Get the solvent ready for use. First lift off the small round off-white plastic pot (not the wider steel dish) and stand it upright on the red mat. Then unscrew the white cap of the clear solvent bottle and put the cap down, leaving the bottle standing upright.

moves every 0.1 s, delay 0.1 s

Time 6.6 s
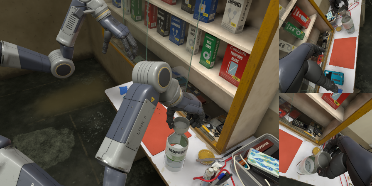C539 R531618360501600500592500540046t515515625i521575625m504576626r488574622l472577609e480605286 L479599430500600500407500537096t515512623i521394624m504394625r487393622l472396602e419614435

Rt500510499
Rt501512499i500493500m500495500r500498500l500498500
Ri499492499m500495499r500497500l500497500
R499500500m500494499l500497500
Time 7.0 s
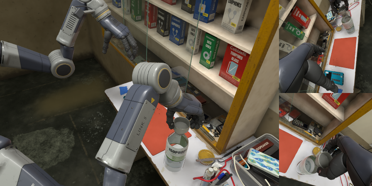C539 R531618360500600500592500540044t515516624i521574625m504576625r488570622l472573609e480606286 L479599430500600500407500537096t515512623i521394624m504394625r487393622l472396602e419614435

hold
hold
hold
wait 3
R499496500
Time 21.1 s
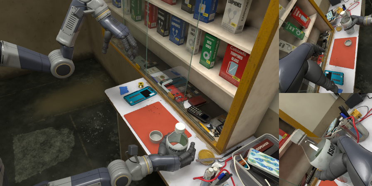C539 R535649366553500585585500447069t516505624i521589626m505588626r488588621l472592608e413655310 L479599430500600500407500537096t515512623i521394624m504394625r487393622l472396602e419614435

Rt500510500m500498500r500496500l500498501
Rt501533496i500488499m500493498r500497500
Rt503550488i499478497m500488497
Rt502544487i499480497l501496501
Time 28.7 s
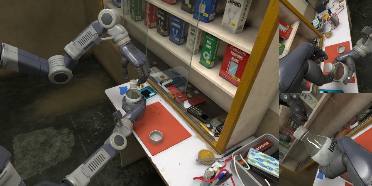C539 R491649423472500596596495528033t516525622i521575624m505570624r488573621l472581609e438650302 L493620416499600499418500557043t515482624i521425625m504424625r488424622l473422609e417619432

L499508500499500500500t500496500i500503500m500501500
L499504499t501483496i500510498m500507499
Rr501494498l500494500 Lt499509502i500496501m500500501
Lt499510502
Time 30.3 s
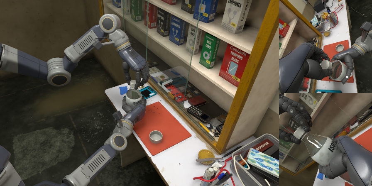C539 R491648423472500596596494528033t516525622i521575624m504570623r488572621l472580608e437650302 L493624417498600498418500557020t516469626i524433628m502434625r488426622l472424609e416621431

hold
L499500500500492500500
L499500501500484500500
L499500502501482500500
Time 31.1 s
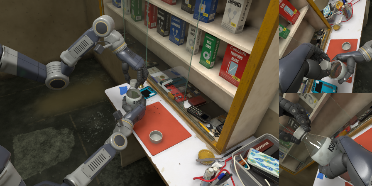C539 R491649424471500596596494529033t516525622i521575624m504570623r488572621l472580608e438650302 L493624417498600498404499528020t508468625i524435627m502432625r487426622l472424609e414625429

L497500504500482500500
L498500504501488500500
hold
hold
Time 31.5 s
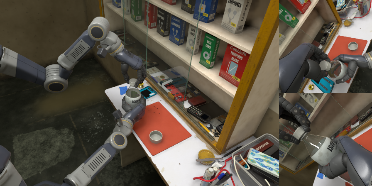C539 R490649424471501596595494529033t516525622i521575624m505570623r488572620l472580609e439650302 L492624417499600497400499507019t503468625i524437627m503431625r488426622l472424609e413627427

Lt520461484
L498500503t524461484
hold
Li497515495
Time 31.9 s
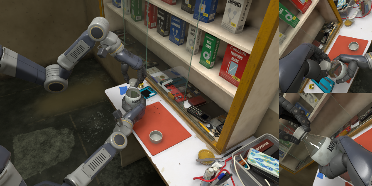C539 R490649424471501596595494529033t516525622i521575624m505570623r488572620l472580609e439650302 L492624418499600498400499506019t506468625i525436627m503432625r488426622l472424609e413627427

Li496516495m502521491
Li495517495
hold
hold
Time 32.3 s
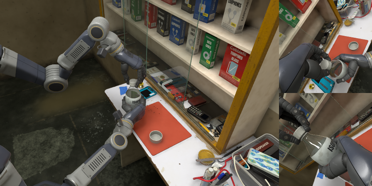C539 R490649424470501596595494530033t516525622i521575624m505570623r488572620l472580609e438650302 L492624418499600498400499506019t508467625i526435627m502432625r488426622l472424609e413627428

hold
L498500502501490500500
L497500503501484501500
L497500503500488501500
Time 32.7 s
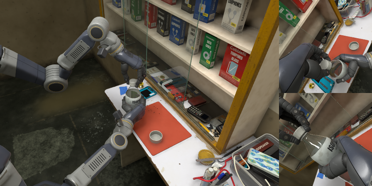C539 R490649424470501595595494530033t516525622i521575624m505569623r488572620l472580609e438650302 L492624418499600498400499501019t508467625i525435627m502432625r488426622l472424609e413627427

hold
L498500503501496500500
R501499497501503501500
hold
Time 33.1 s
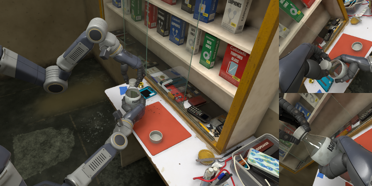C539 R490649424470501595595494530033t516525622i521575624m505569623r488572620l472580609e439650302 L492624418499600498400499493018t506467625i525435627m502432625r488426622l472424609e413628426

hold
Ri500480497r500495499l500495500 L497500504500491501500
L496500504500483501500
L495500504501480501500
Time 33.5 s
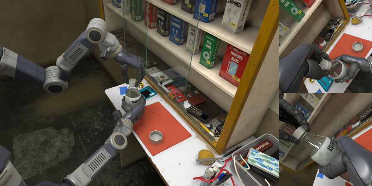C539 R490649424470501595595494530033t516525622i521575624m505569623r488572620l472580609e438650302 L492624418499600497401499489018t505467625i525436627m502431625r488426622l472424609e413628426

L495500504501482501500
L496500504501487501500
Lt530463484
Li496513496
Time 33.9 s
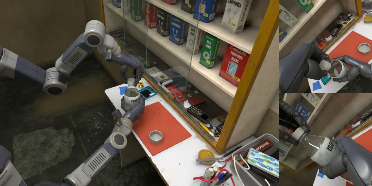C539 R489649425469502595595493531033t516524622i522576625m505570623r488572621l473580608e439650302 L491624418500600497405499469017t502466624i525438627m503430625r488426622l472424609e413629424

Lm502524490
hold
L497501503500495501500
L496501504500488501500t523462483
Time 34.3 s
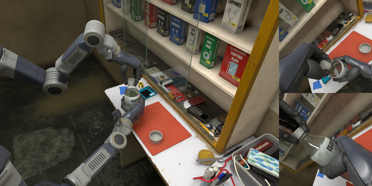C539 R489649425470502595595493530033t516524622i522576625m505570623r488572621l473580608e439650302 L491624418500600498405499468019t508467625i525438627m503430626r488426622l472424609e413628424

L495501504501483501500
Rt503537487i499479496l498494501
Lt501475486
Rt506540486i498484497r500496499 L496500502500497501500
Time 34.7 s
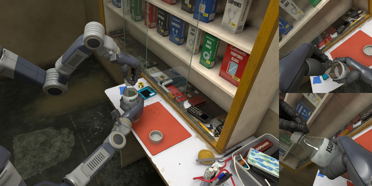C539 R488648425470502595595492530034t513522622i522573625m505569623r488572621l474581608e438650302 L490624419500600498411499455000t531445618i522441626m504438623r488426622l472424609e414628423

Lm501515492
Lm501516491
L496499501500499501500t491513505i500496499m500497503r500511500l500510500
Rt508540486i499484497l496493501 Lt488536508i499487500m499486504r500502500l500502500
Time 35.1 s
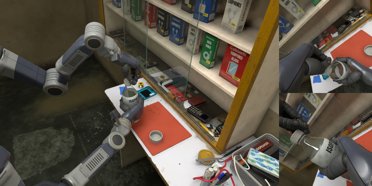C539 R488648424471502596595491529034t513522622i521573625m505569623r488571621l474582608e436651303 L490624419500600498411499454000t531441616i521441626m505441622r488426622l472424609e414628422

Lt487545508i499480500m499477503r500492500l500492500
Lt484554506i500482500m500479500r500487500l500487500
Lt482545500m500490499
Rt503537487i500479496r500497500 Lt491516499m500499499
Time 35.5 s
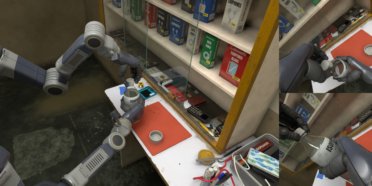C539 R490649424473501596596492527033t518524622i521575625m505569623r487571620l471579608e436651303 L490624419499600498412498453043t521479624i520423626m504420626r487422622l472420609e415628422

L500497499t499496501m500502500
L504490497t503488502
Rt502537487m500490495r501500500l500496500 L507485495500504500500
L507486496500516500500
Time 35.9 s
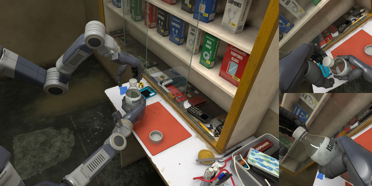C539 R491649423472500596596494528033t518524623i521575625m505569623r487571621l471578609e437651303 L490622419499600498412498453057t513491624i521419625m504419625r487419622l472417609e416627422

L505489498500528499500
Rt501537487i499479496r500497499l500496500 L503490498499535499500
L502491497499538499500e500491515
L501495498499539499500
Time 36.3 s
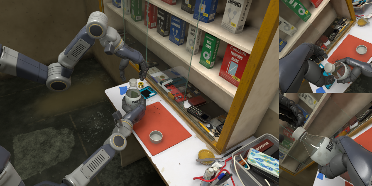C539 R491649423472500596596494528033t518524623i521575625m505569623r488571621l472578608e437651303 L493617417498600498401498488053t515487624i521419625m504419625r487419622l472417609e417623426

L499498500499539499500
L498499500499536499500
L498499500499529499500
L499499500500515499500
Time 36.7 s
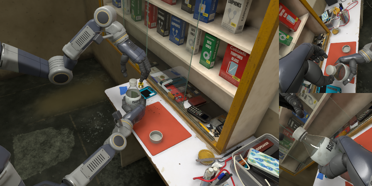C539 R491649423472500596596494528033t517524623i520575624m504569623r488571621l471578608e437651302 L494616417498600498411499545053t515487624i521419625m504419625r487419622l472417609e418618431

Rt501537487l501496501
L499500499500500500500
hold
L499500500500497500500
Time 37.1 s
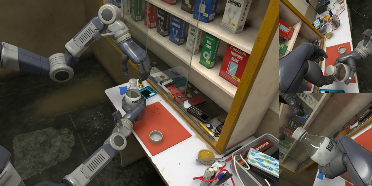C539 R491648423472500596596494528033t517524623i520575624m504569623r488571621l471579609e437651302 L494616417499600498418500557053t515487624i521419625m504419625r487419622l472417609e419617432

R500499499501500500500 L499499499500489500500
R500499499502500500500 L499499499501480500500
R500499500503500500500t500537486l502496500 L499500499501472500500
R500499500503500500500 L499500499501468500500
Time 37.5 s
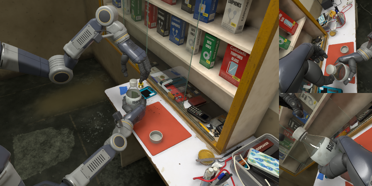C539 R491648423472498596596494528033t517524623i520575624m504569623r488571621l471579609e436651303 L494616417499600498409500543053t515487624i521419625m504419625r487419622l472417609e418619431

R500500500502500499500 L499500499501469500500
R500499499502500499500e495502507 L499499499501471500500
R500500500502500500500 L499499499501474500500
R499501500 L499499498501478500500
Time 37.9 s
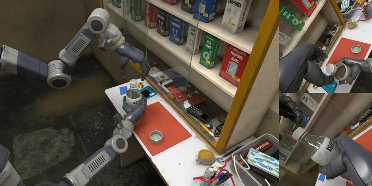C539 R491648423472495596596492527033t516524622i521575624m504569623r488571621l472579608e434652306 L494616417500600499400500497053t515487624i521419625m504419625r487419622l472417609e417622427

R499501499501500500500 L500500499501481499500
R499502500 L500500499501486500500
R499502500 L499499500500493500500
hold
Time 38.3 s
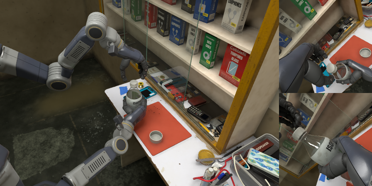C539 R491648423472493596596492527032t517525622i521575624m504569623r488571621l472579608e433652307 L494616416500600500405500468053t515487624i521419625m504419625r487419622l472417609e419622424

R499502500
L499500500
hold
Lt500499500i500502500m500502500r500502500l500501500
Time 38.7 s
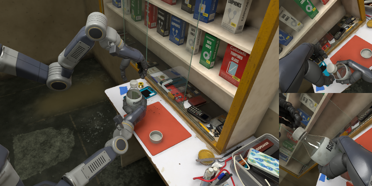C539 R491648423472493596596492527032t517525622i521575624m504569623r488571621l472579608e433652307 L494616416500600500406500466053t515487624i521419625m504419625r487419622l472417609e419622424

L499504500t500496500i500505500m500505500r500505500l500505500
L499511500m500505500r500505500
L499514500t500496500i500505500m500505500r500505500l500505500
L499514500t500496500
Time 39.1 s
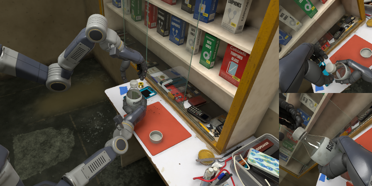C539 R491648423472493596596492527032t517525622i521575624m504569623r488571621l472579608e433652307 L494619416500600500406500467046t515484624i521423625m504424625r488423622l472421609e418624424

L499511500t500498500m500501500
L499508501t501485498i500508499m500504499
L499505501t500499500i500501500m500501500
Lt500501500i500499500
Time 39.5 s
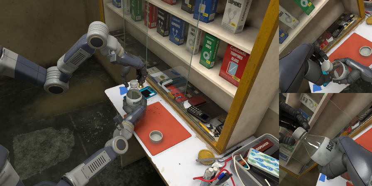C539 R491648423472493596596492527032t517525622i521575624m504569623r488571621l472579608e433652307 L494624416500600500406500467037t515479624i521428625m504427625r488426622l472424609e415627423

Rt499536487l502495500
Lm500499500
Lt500499500i500503500m500503500
Lt500483500i501510501m500510502
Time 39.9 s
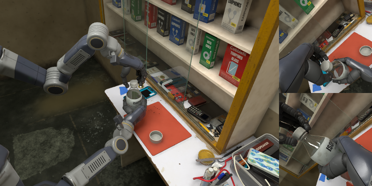C539 R491648423472493596596492527032t517525622i521575624m504569623r488571621l473579608e433652307 L494625417500600500406500467037t515479624i521427625m504427625r488426622l472424609e415627423

Lt502471496i501511500m500518493
Lt502473495i500512499m501519491
Lt504464489i499515497m501519490
L500499500t503459484i499515497m501519490
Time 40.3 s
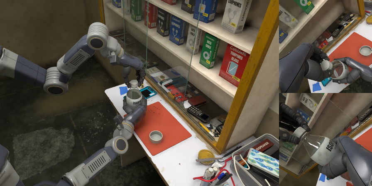C539 R492648423472493596596492527032t517525622i521575624m504569623r488571621l473579608e433652307 L494624416500600500406500467023t515471625i522433627m503435625r488426622l472424609e415627423

Lt502457482i499516496
Lt501456481i499516496m502519490
Lt501457481
Lt501457481
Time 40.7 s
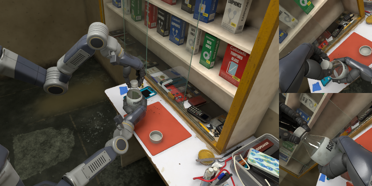C539 R492648424472493596596492527032t517525622i521575624m504569623r488571621l472579608e433652307 L494624416500600499406500467021t515469626i522433627m502435624r487426622l472424609e415627423

hold
hold
L499500501501492499500
L498500501501485499500
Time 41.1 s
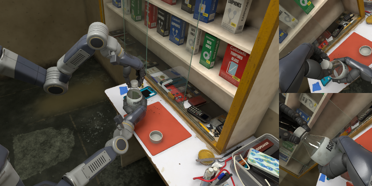C539 R492648424472493596596493527032t517525622i521575624m504569623r488571621l472579608e433652307 L494624416500600499406500467021t515469626i523432628m502434625r487426622l472424609e415627423

L497500500500482500500
L497500501500481500500
L497500501501481500500
L496500501501481500500
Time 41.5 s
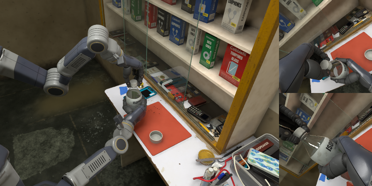C539 R491648424472493596596492528033t517525622i521575624m504569623r488571621l473579608e433652307 L493624416501600499415500447021t510468626i523433627m503432625r487426622l472424609e417626420

L496500501500481500500
L496500501500483501500
L496500501500489501500
hold
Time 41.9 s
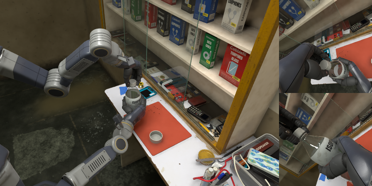C539 R491648424471494596596491528033t516524622i521575624m504569623r488571621l473579608e433652307 L492624416501600500435501424019t504466625i524434627m503431625r487426622l472424609e419625417

hold
L496500501500495501500
L494500501500491501500
L494500501500492501500
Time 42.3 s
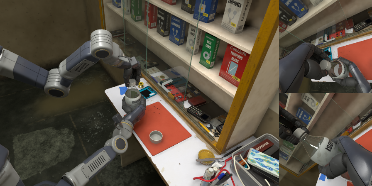C539 R490648424471494596595491528033t516524623i521575624m504569623r488571621l473580608e433652307 L492624416501600500438501422018t503466624i524435627m503431625r487426622l472424609e420624416

hold
hold
Lt521463484
Ri499481496l499495501 Lt524463484
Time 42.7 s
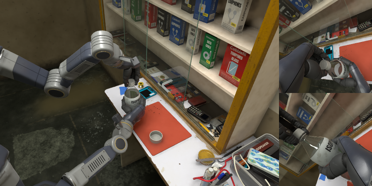C539 R490648424471494595595490529033t515523622i521574624m504569623r488571621l474580608e433652307 L491624416501600500444501417017t502465624i525435627m503430625r487426622l472424609e420624415

hold
hold
Li496516496
Li496516495
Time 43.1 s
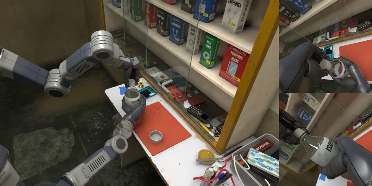C539 R490648424470494595595490529033t515524622i521574624m504569623r488571621l473580608e433652307 L491624416501600500444501417018t506466625i525434627m503431625r487426622l472424609e420624415

hold
hold
hold
Rt502538487i499481497 L496500501500494501500
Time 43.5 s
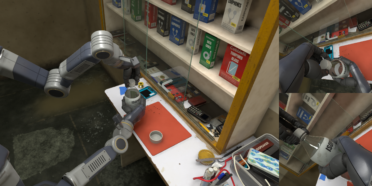C539 R490648424470494595595490529033t516524622i521574624m504569623r488571621l473580608e434652307 L491624416501600500444501417018t506465625i526434627m503431625r487426622l472424609e420624415

L495500500500490500500
hold
L496500501500496501500
L496500501
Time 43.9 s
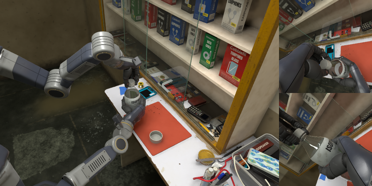C539 R490648424470494595595490529033t516523623i521575625m504569623r488571621l473581608e434652307 L491624416502600500449501414018t506465625i526434627m503430625r487426622l472424609e421624414

hold
hold
L496499500499494501500e502502483
L495500500499491501500e502504472
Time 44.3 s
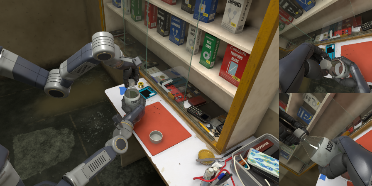C539 R490648424470494595595489530033t516523623i521575625m504569623r488571621l473581608e434652307 L490624416501600501450501413018t506465625i527434627m503431625r487426622l472424609e421624414

L495500499500493501500e501502481
Rt503538486l498494501
L497499500500497500500
hold
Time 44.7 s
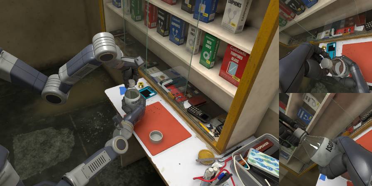C539 R490648424470494595595490529033t516523623i521575625m504569623r488571621l473580608e433652307 L490625416501600500456500410016t508463625i527431628m503434624r487426622l472424609e421625407

hold
L497498500500494500500e502499488
L496498499500491500500e503499479
L496499498e502499485
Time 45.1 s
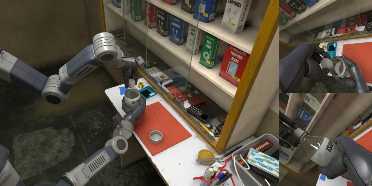C539 R490648424470494595595490529033t516523622i521575625m504569623r488571621l472580608e433652307 L490625416501600500459500409016t508463625i528431628m503434624r487426622l472424609e421625405

hold
L498498500500498500500
Lt515471485i493526494m501505497
Lt517471485m501506496
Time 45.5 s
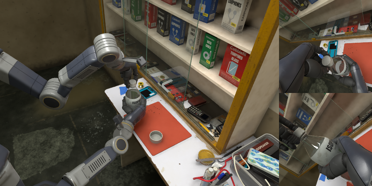C539 R491648424471493595595491528033t517524622i521575625m504569623r488571621l472579608e433652307 L489625415500600500463500407006t513458624i528424628m504449618r487426622l472424609e421625401

Lt512478490i494520496m500505497
Lt504492497i498507499m500502499
Lt498501500i500499500m500498501r500499500l500499500
Lt499502500i500499500m500496502r500497500l500497500
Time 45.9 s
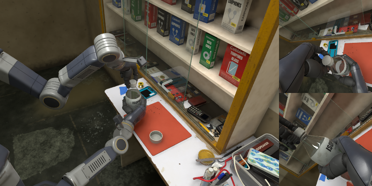C539 R491648424471493595595491528033t517524622i521575625m504569623r488571621l472579608e433652307 L489625415500600500464500407006t514458624i529423628m504451617r487426622l472424609e421625401

Lt499503499i499498499m499495501r500496500l500496500
Rt501537487i500479496l501495500 Lt500504500i500497499m499495501r500495500l500495500
Lt500516500i496497498m499484504r500489500l500489500
Lt501524501i495494498m500476506r500482500l501486498
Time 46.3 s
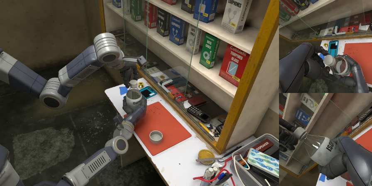C539 R491648423472493596596492528033t517524622i521575625m504569623r488571621l472579609e433652307 L489624416500600500464500407013t513461623i529420627m504445618r487422622l472420609e422625401

Lt501522500i495498498m501478505r500486500
Li496501499r500495499l500495498
Lt501506500i497503500m500496501r500503499l499500500
Lr500505500l500503501
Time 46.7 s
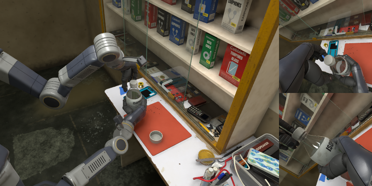C539 R491649424472493596596492527033t517524622i521575625m505569622r488571621l472579608e433652307 L489624416501600500464500407051t514485624i523417625m504421625r487406622l473406607e422625401

L500498500r500506500l500504501
L504492501i500501500r500506500l500503501
L508485502500502500500r500507500l499502500
L508486503500513500500r500506500l500504500
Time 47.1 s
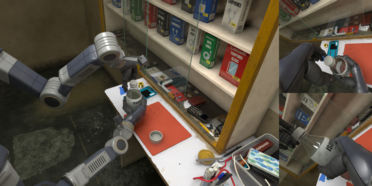C539 R491649424472493596596492527033t517524622i521575625m505569622r488571621l473579608e433652307 L490623416501600500464500407053t515487624i521419626m503420625r487413621l473413610e423623401

L506489503500526500500l499502499
L504491501500534500500l500502499
L503491500500537499500l500500499
L501494500500538499500l500499499
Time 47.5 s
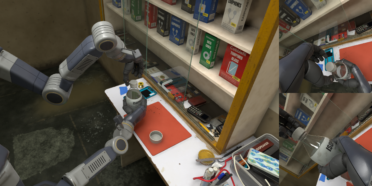C539 R491649424472493596596492527033t517524622i521575625m505569622r488571621l473579608e433652307 L493618417500600500435500424052t515487624i521420626m503420625r487419621l473418610e423623405

L500498500500538500500
L499500500500536500500
L498499500500531499500
L498499500500518499500
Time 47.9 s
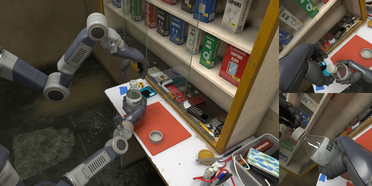C539 R491649424472493596596492527033t517524622i521575625m505569622r488571621l473579608e433652307 L494617416500600500404500471052t515487624i521420626m503420625r487419621l473417609e420625411

hold
hold
hold
Rt499537487l501495500
